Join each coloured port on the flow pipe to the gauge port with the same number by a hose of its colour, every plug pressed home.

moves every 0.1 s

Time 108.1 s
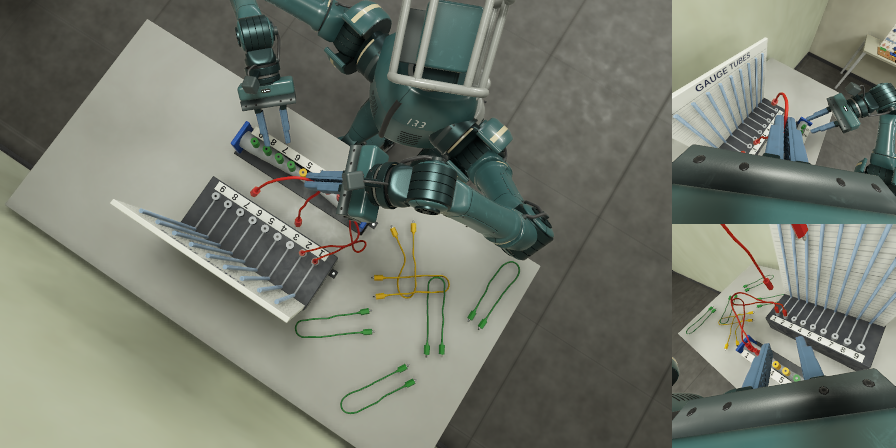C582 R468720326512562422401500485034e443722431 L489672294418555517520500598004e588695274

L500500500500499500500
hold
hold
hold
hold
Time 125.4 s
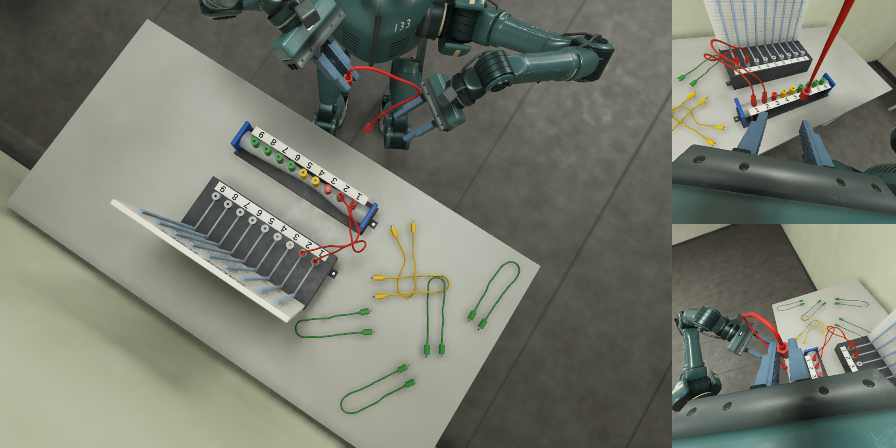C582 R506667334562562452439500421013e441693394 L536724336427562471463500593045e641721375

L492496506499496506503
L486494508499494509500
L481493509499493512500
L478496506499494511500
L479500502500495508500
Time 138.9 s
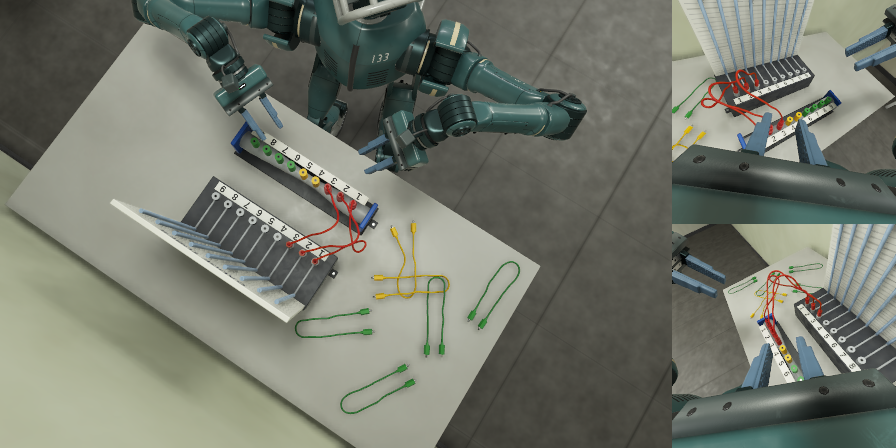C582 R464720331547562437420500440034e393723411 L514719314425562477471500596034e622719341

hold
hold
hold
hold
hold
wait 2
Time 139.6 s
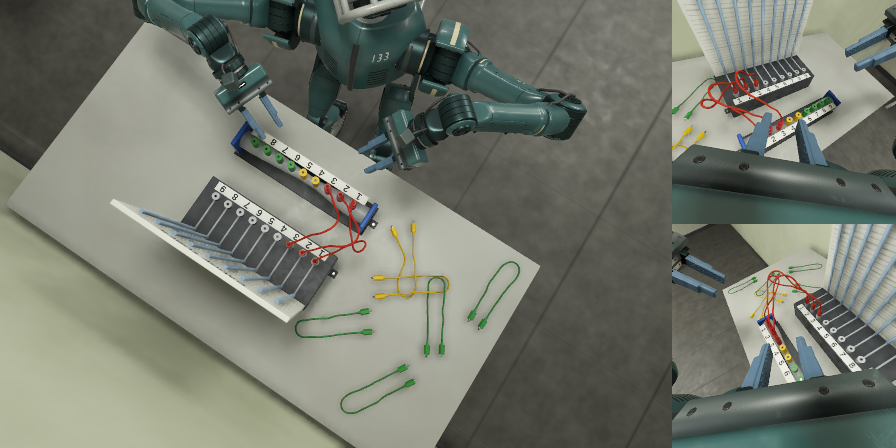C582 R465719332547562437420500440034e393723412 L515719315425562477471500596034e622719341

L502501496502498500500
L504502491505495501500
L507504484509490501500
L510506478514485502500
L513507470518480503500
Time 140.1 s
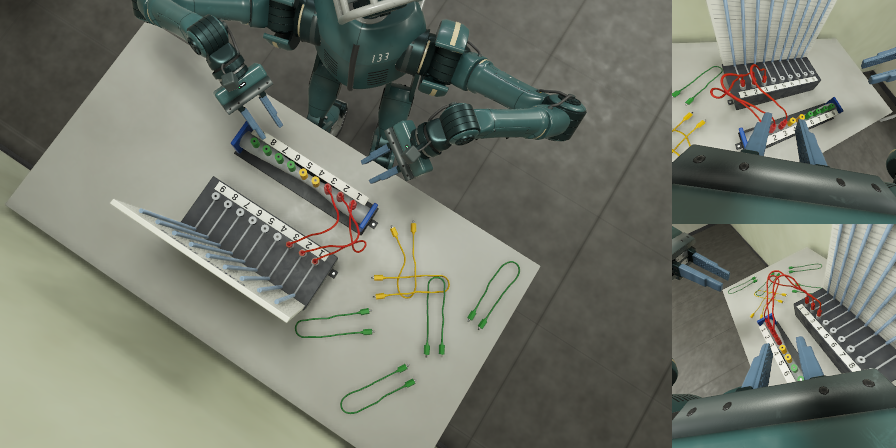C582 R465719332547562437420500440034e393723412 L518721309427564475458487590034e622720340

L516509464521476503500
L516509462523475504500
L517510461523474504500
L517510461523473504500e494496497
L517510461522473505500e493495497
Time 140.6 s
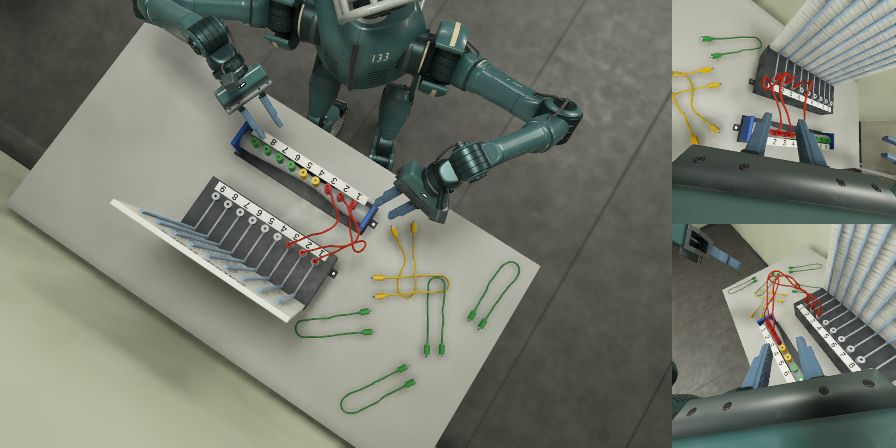C582 R465719332547562437420500440034e393723412 L527726288435571471426452547034e620720338

L517509461522472506500
L517509462521473506500
L517509463521473506500
L516509464520473506500
L513512466520473506500
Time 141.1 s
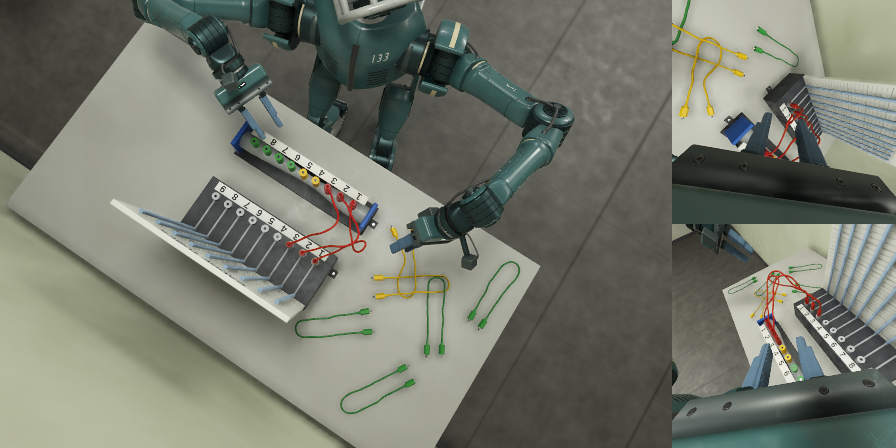C582 R465719332547562437420500440034e393723412 L536731267442576470425436483034e614718334

L511516470520474506500
L508523473521475505500
L504529477521475504500
L501535480523475503500
L498538484523476503500
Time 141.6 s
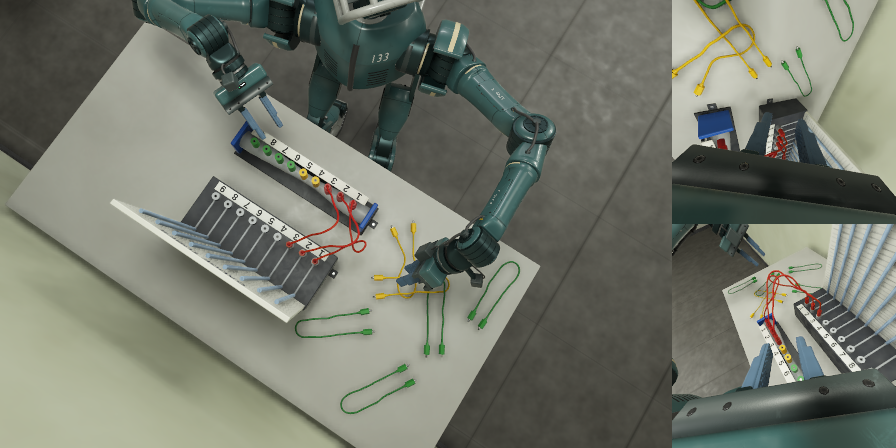C582 R465719332547562437420500440034e393723412 L539744253449582476452449429034e605720328

L497540485523475503500
L497540485523475503500e476510485
L497540486522475502500
L496540487520476501500
L496542489517480501500
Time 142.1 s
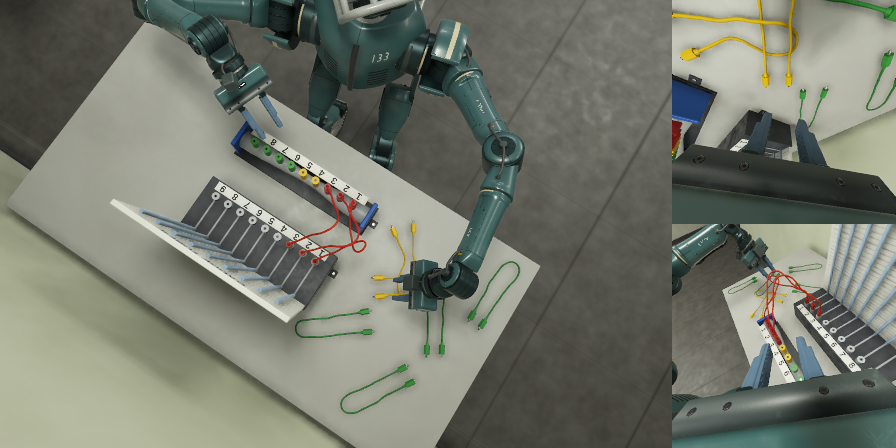C582 R465719332547562437420500440034e393723412 L537766245453587490495486401034e591727319

L496542491512485501500
L496540493508490500500
L496533496504494500500
L497525498
L499515500
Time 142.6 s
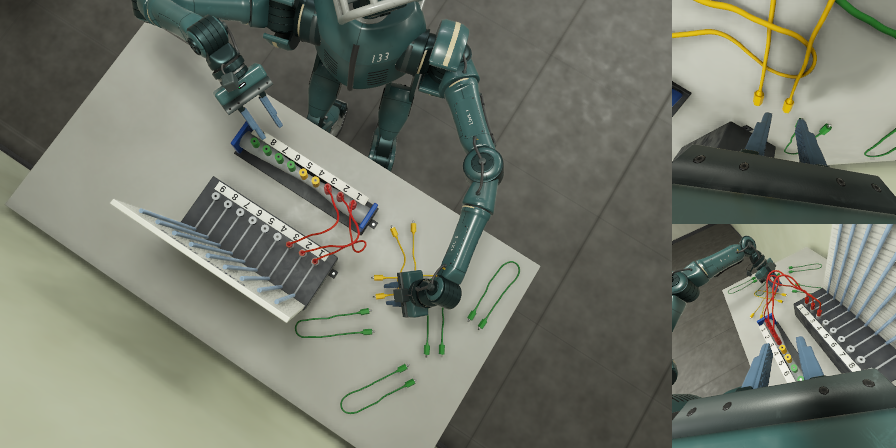C582 R465719332547562437420500440034e393723412 L535786242453588494512500401034e586737316

L500507500
L500502500
hold
hold
L499503499
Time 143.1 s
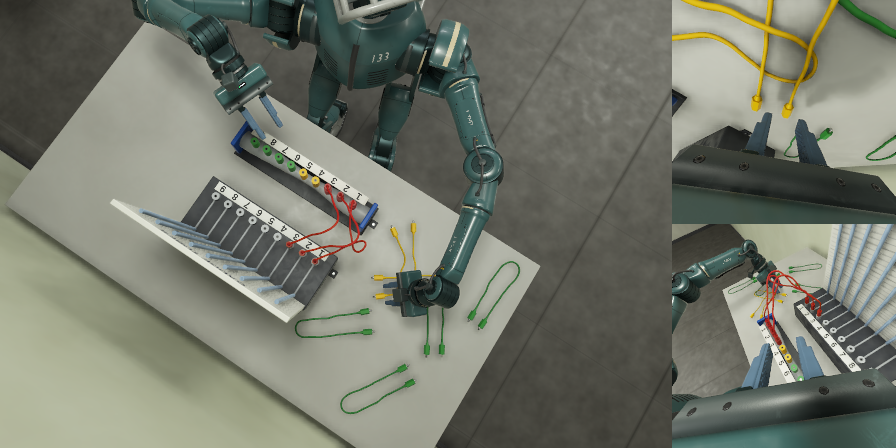C582 R465719332547562437420500440034e393723412 L535788242453588494512500401034e586738316

L497508498
L495513497501499499500
L494516496
L493516497
L494514498
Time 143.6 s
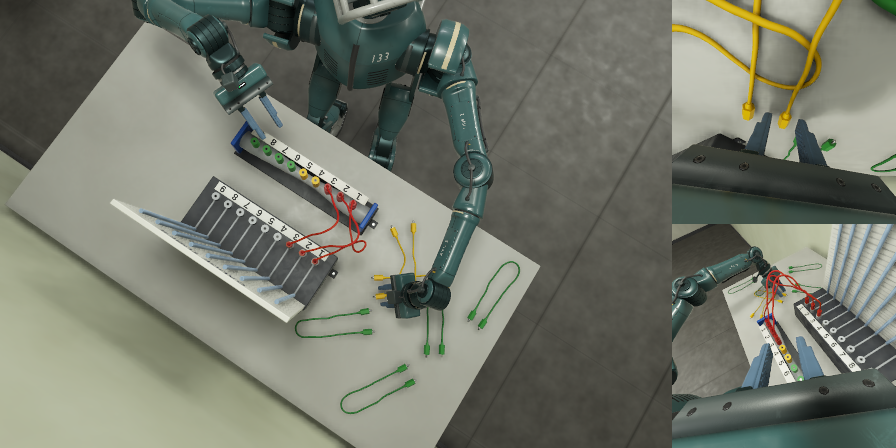C582 R465719332547562437420500440034e393723412 L532795240454589494513501401034e582742314

L495509498
L497505499
L498502500
L499501500500500500466
hold
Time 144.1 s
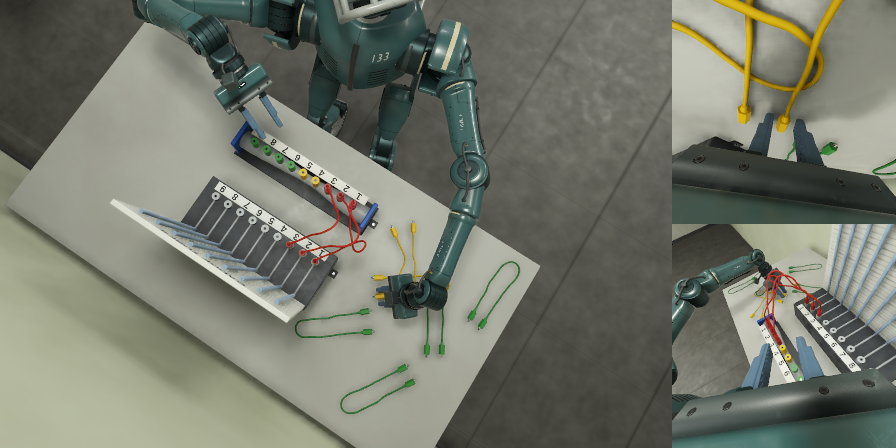C582 R465719332547562437420500440034e393723412 L531797239454589494514500401024e580743314

hold
hold
hold
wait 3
L500498501
L500494501
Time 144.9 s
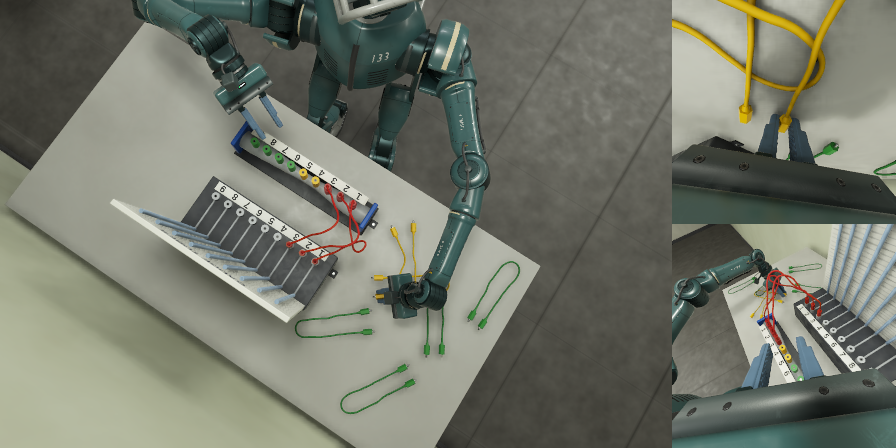C582 R465719332547562437420500440034e393723412 L531796240454589494513500401015e580743314

L502487501498501500500
L504481502497503500500
L506475503496506500500
L508470504494508500500
L511463506491510500500
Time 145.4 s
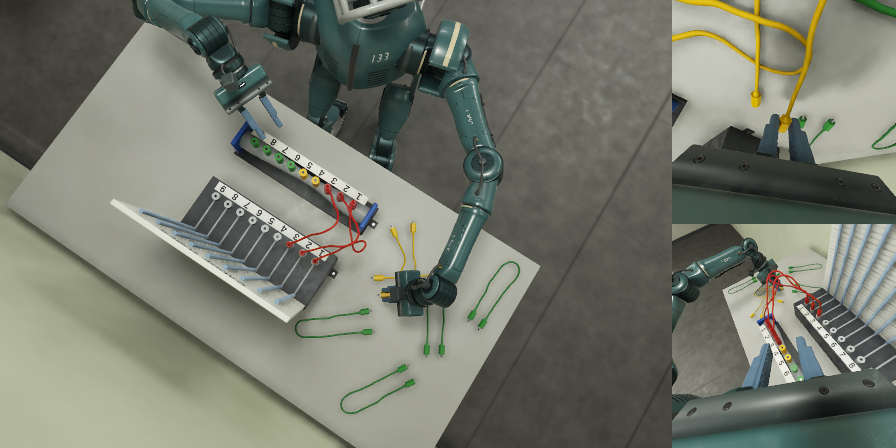C582 R465719332547562437420500440034e393723412 L534784242454588491503492400015e586737316

L513457508490513500500
L515451509488515499500
L517448510485516499500e524474516
L519444512482518498500
L520444513481519497500
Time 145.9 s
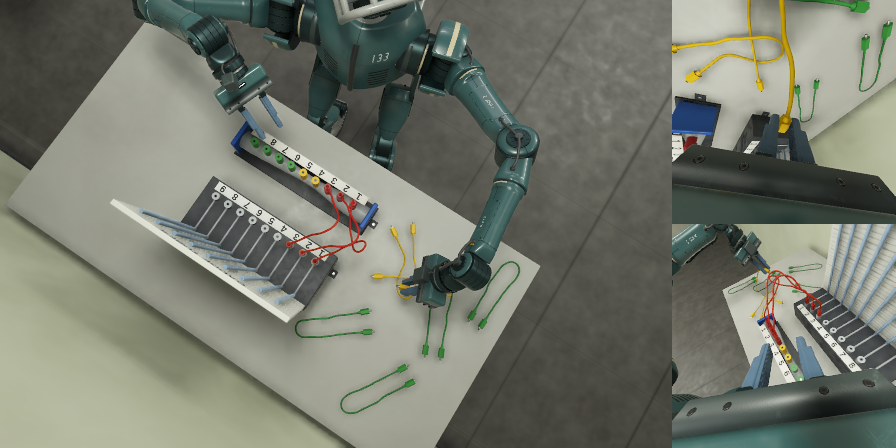C582 R465719332547562437420500440034e393723412 L543755247452585481473465410015e600724324

L520444513480519497500
L518445513479519496500
L513447515479519495500
L507450518479519494500
L501453520479520494500
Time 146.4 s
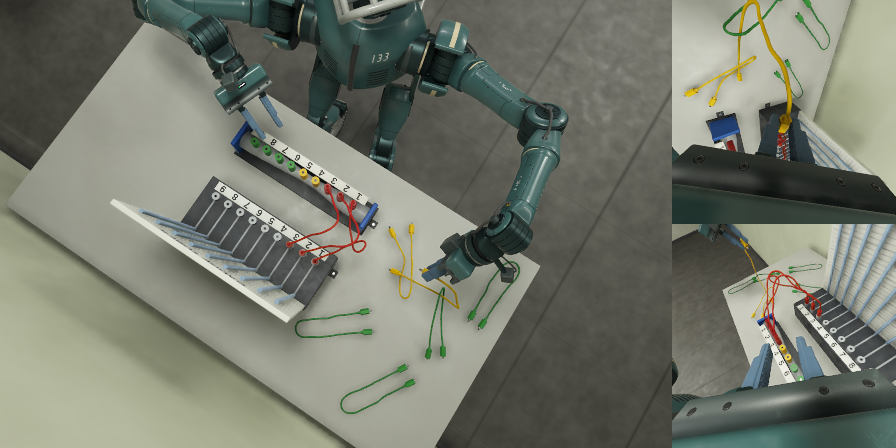C582 R465719332547562437420500440034e393723412 L550727256449579465442439446015e611716333

L495454522479521494500
L488457524479522494500
L482460527479522493500e503488511
L476463529480523493500e499487509
L470464532480525493500e496488506
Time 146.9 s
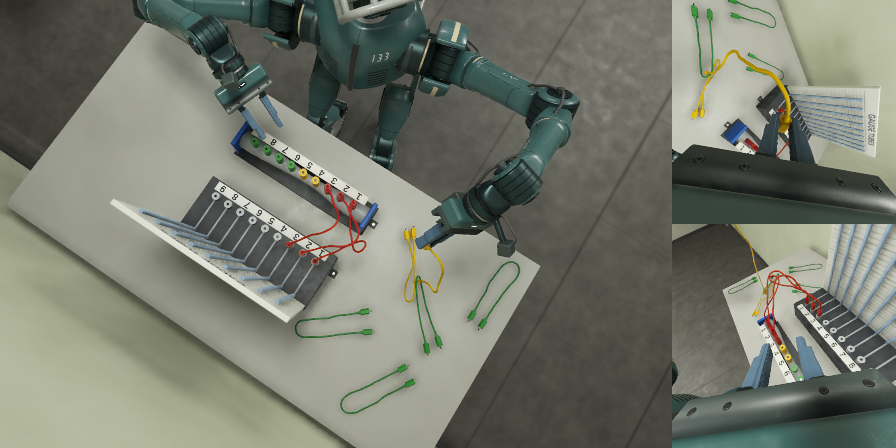C582 R465719332547562437420500440034e393723412 L541704271442570459422437501015e613710339

L467466533479525493500e494489504
L464465535478525494500e492489504
L463464536477526495500e489488503
L463465535478525495500
L463465535478524496500
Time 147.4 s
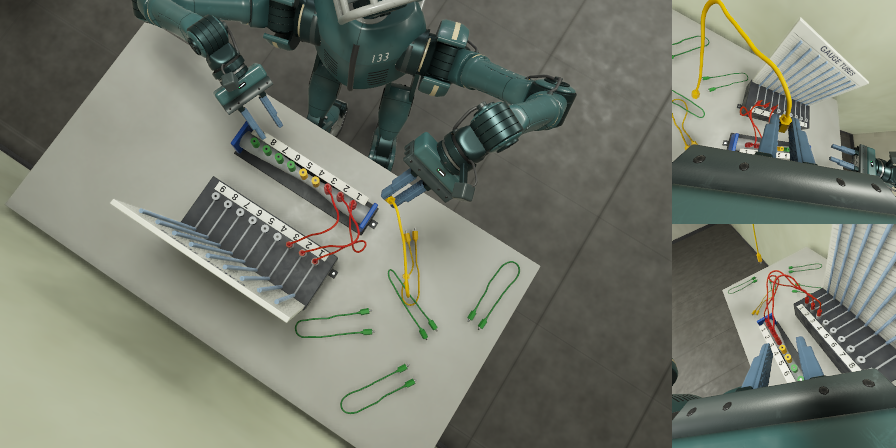C582 R465719332547562437420500440034e393723412 L522685290431561461431459560015e608704341

L464466535478524497500
L467468533479522498500
L470472529482519499500
L474475526484517500500
L478479522487514500500
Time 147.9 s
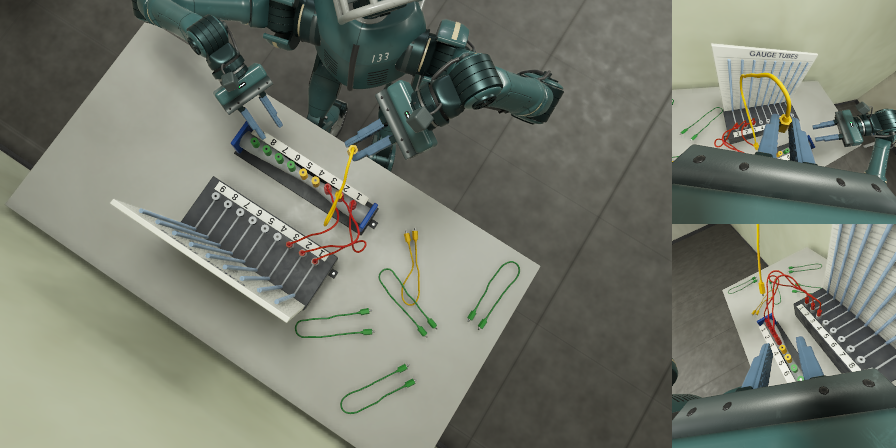C582 R465719332547562437420500440034e393723412 L506669307419550470459489591015e598698341

L483483518490511500500
L486487513492509500500
L490491509494506500500
L495495505497503500500
L498497503498502501500
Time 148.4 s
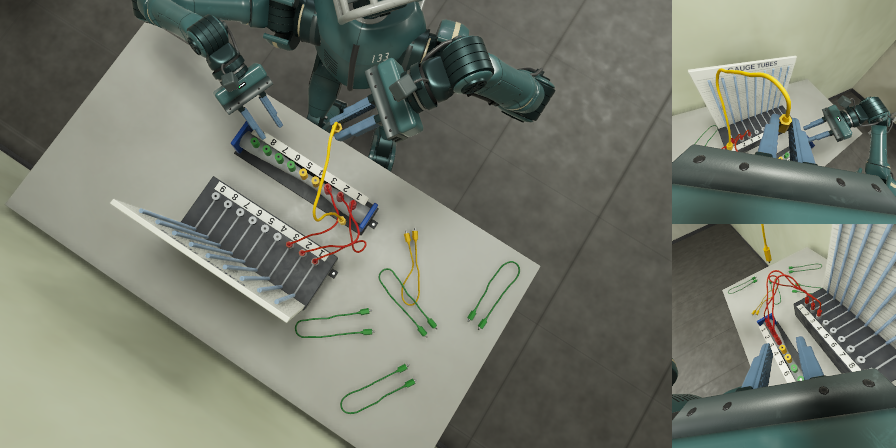C582 R465719332547562437420500440034e393723412 L500664313416547474470500596015e593695341

hold
L500501500500500500500
hold
L500500500
hold
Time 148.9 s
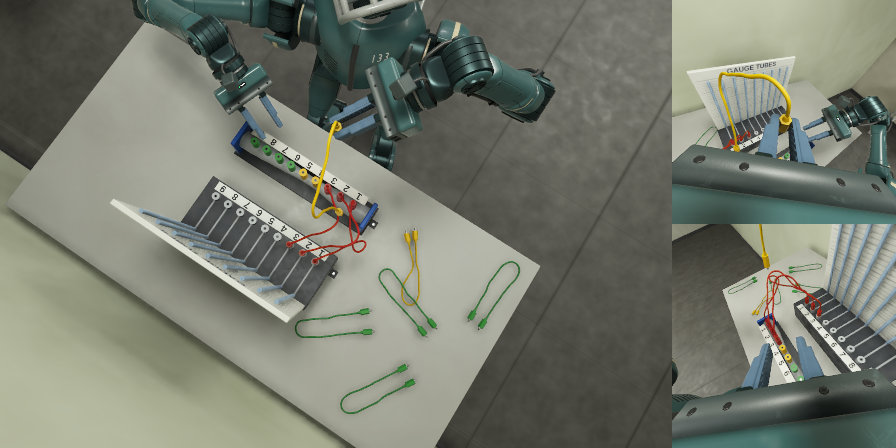C582 R465719332547562437420500440034e393723412 L500664313415547474471500596015e593696341

hold
hold
hold
hold
hold
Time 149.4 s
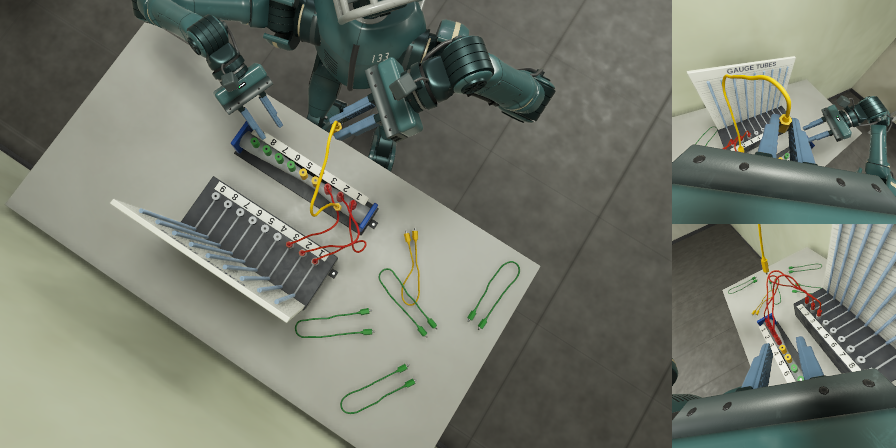C582 R465719332547562437420500440034e393723412 L500664313415547474471500596015e593696341

hold
hold
hold
hold
hold
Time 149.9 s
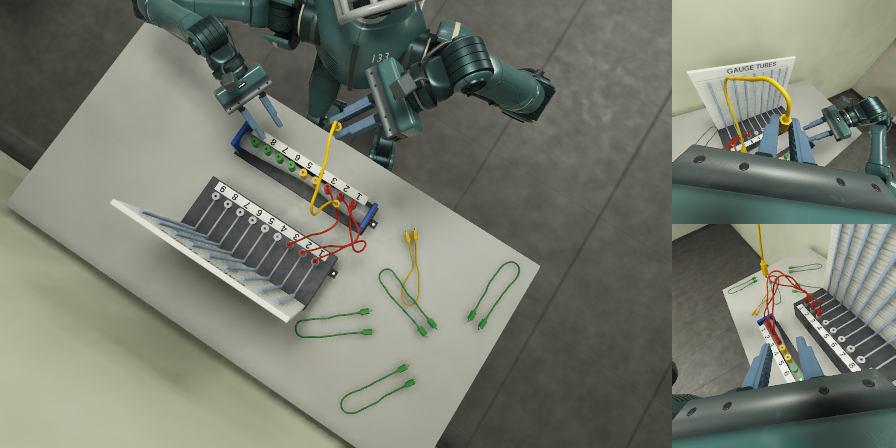C582 R465719332547562437420500440034e393723412 L500664313415547474471500596015e593696341

hold
hold
hold
hold
hold
